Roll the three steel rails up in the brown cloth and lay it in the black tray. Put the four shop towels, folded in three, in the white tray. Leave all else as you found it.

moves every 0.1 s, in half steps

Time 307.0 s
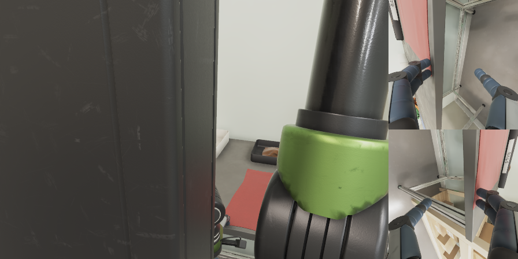C521 R574647402527563573522422559085t500449645i512551646m488551646e530547310 L518646422526564572479577439083t500550646i512450647m488450647e436552373

Ri500491501 L495500487
hold
Rm500491501 Lm500501500
Ri500491500m500491501
hold
R498506496i500490500 Lm500502500
Ri500491500m500491501
L500498500
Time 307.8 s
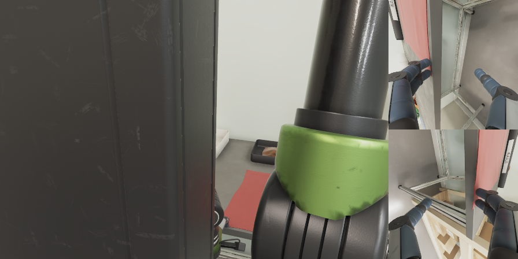C521 R574646401527563573522422559084t500449645i512550647m488550647e530546310 L517646421526564572479577439083t500550646i512450647m488450646e435552373

L500494500
Rm500490500 L500492500
L500492500
L501494503m500499500
L503494507m500499500
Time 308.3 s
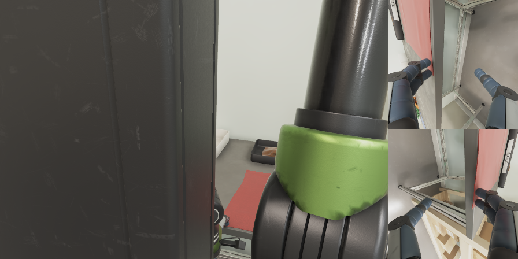C521 R574646401527563573521422559083t500449645i512549646m488550647e530546310 L517645421526564572479577439083t500550646i512450647m488451647e435552373

L505496513
L508496520
L508498523
L508500523
L506502519
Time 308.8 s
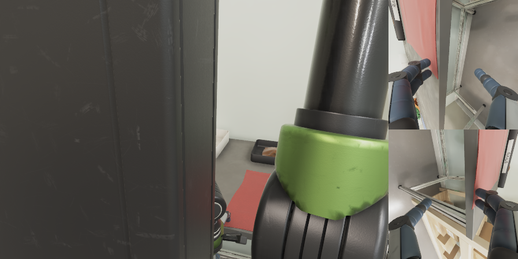C521 R574646401527563573521422559083t500449645i512549646m488550647e530546310 L519644425526564572479577439083t500550646i512450647m488450647e436552373

L504504512
L503506507
L502508504
L501508503
L502508501
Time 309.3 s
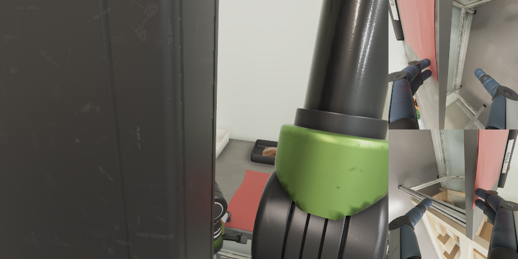C521 R574646401527563573521422559083t500449645i512549646m488550647e530546310 L519646426526564572479577439083t500550646i512450647m488450647e438552373

Ri500492501 L500506500
L500504500
hold
Lm500501500
Ri500492500 Li500502500
Lm500502500
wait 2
Li500503501m500503501
hold
L499502497
L497502493
